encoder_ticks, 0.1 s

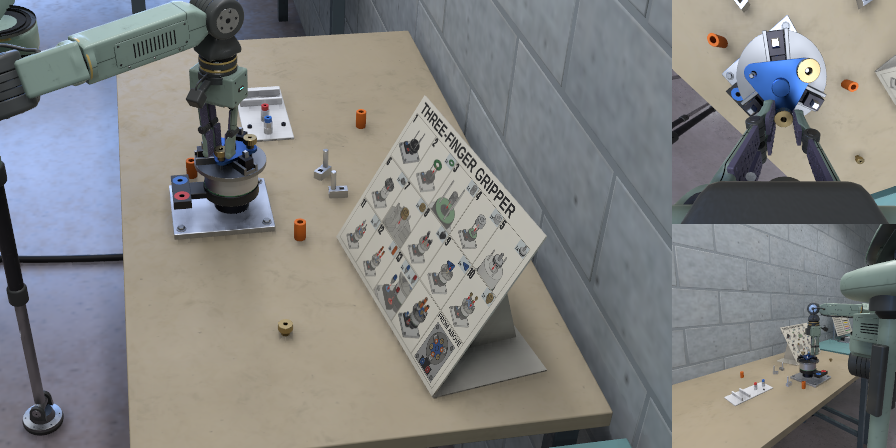R joints 76 113 -75 114 -63 94 153, 627 -96 159, 0 0 -100, 93 -36 0, 22. Torso joints 619. Base. Camera 923 -1683 1139, -5 81 -58, 100 8 3
2912,3333,1194,3342,1330,3115,3787,22,619,0,0,2048

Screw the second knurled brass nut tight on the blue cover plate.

2917,3340,1193,3343,1339,3105,3829,14,619,0,0,2048
